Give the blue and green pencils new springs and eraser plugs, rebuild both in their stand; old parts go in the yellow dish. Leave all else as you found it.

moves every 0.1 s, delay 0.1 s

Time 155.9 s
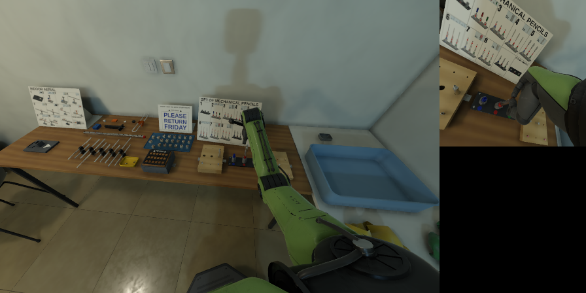C545 R534635392494599484534517593000t517535606i519554608m507544568r490541560e543608310 E483545

R524500492500512500500
R517500494500509500500
R509500497500505500500
R503500498
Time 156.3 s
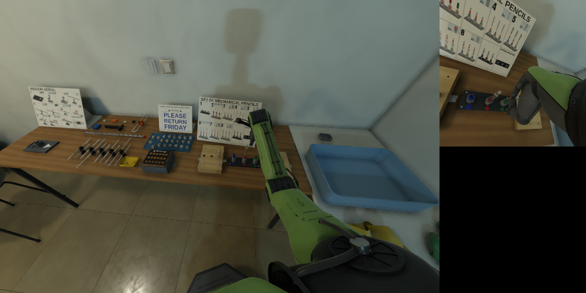C545 R543635389491598485548517586000t517535606i519554608m507544568r490541560e550609308 E483545

hold
hold
hold
B502500505
B506500515
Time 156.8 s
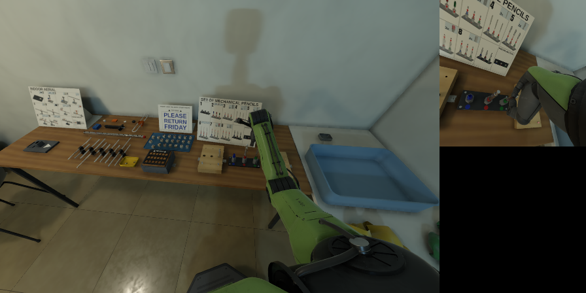C545 R544635389491598485549517586000t517535606i519554608m507544568r490541560e550610307 E483545

B511500527
R498501502 B515501537
B519501547
B523501555
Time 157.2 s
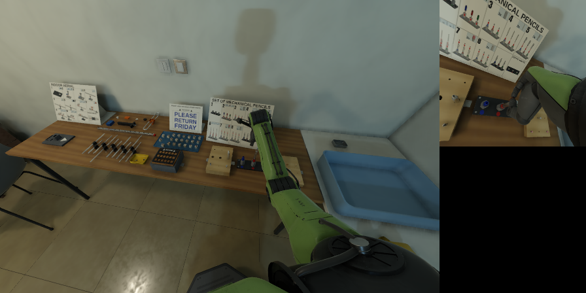C545 R543635389491598485549517586000t517535606i519554608m507544568r490541560e552610306 E483545

R499500500 B526501562
B529502569
B531502575
R498500500 B533502578
